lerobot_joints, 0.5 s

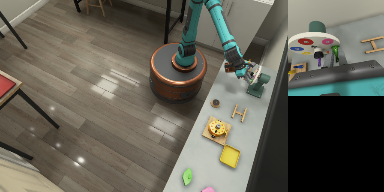R joints 47 -5 116 47 42 108, 579 -392 925, 72 -5 -69, -6 -100 0, 15. Base. Camera 329 -1342 1952, -26 46 -85, 89 45 -3
{"j1.pos": 46.7, "j2.pos": -5.0, "j3.pos": 116.0, "j4.pos": 47.0, "j5.pos": 42.2, "j6.pos": 108.3, "grip.pos": 14, "forward.pos": 0.0, "left.pos": 0.0, "turn_left.pos": 0.0}

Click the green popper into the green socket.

{"j1.pos": 47.0, "j2.pos": -5.2, "j3.pos": 116.5, "j4.pos": 48.8, "j5.pos": 42.1, "j6.pos": 106.7, "grip.pos": 27, "forward.pos": 0.4, "left.pos": 0.0, "turn_left.pos": 0.1}
